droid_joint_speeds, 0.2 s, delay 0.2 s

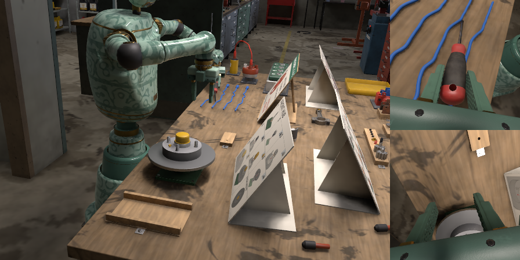R joints 109 66 -95 114 -121 114 -71, 429 -324 211, 1 -1 -100, 99 -16 1, 56. L joints 78 83 -105 84 -51 73 -130, 391 415 48, 12 -75 -65, -99 -17 2, 33. Torso joints 340. Base. Camera 636 -1743 684, -15 91 -39, 98 18 4

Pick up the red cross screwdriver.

[0.00, 0.02, 0.00, 0.01, 0.00, 0.00, 0.00, 0.50, 0.44, -0.13, 0.36, 0.86, -1.71, 0.71, 1.59, 0.74, 0.000, 0.000, 0.000, 0.00]
